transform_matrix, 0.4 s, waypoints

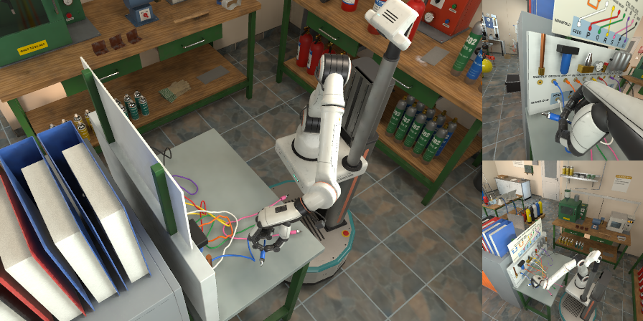R 503 428 196, 38 30 -88, 84 -51 19, 0, tips 24 60 154, 26 79 157, 9 64 89, -14 61 79, -31 60 72. Base. Camera 831 953 1409, -26 -58 -77, -92 39 1
matrix: 0.390 0.841 0.376 0.503 0.807 -0.508 0.301 0.428 0.444 0.186 -0.877 0.196; gripper: 0.000; thumb: 0.024 0.060 0.154; index: 0.026 0.079 0.157; middle: 0.009 0.064 0.089; ring: -0.014 0.061 0.079; little: -0.031 0.060 0.072
base: 0.000 0.000 0.000

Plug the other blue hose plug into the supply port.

matrix: 0.689 0.516 0.509 0.539 0.481 -0.851 0.211 0.435 0.543 0.099 -0.834 0.196; thumb: 0.027 0.073 0.147; index: 0.029 0.065 0.149; little: -0.030 0.059 0.073
